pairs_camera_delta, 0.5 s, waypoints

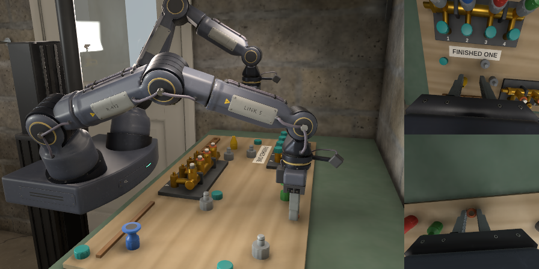R 223 188 859, 2 96 27, -32 27 -91, 23. L 181 -61 1299, 3 96 27, -32 27 -91, 37. Base. Camera 447, -3 -96 -27

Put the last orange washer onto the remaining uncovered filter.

R: position x=-150 y=-100 z=+66 rotation rx=+0.0 ry=+0.0 rz=-0.1 grip=-4 | L: position x=+0 y=+0 z=+0 | base forward=+0 left=+0 turn_left=+0.0
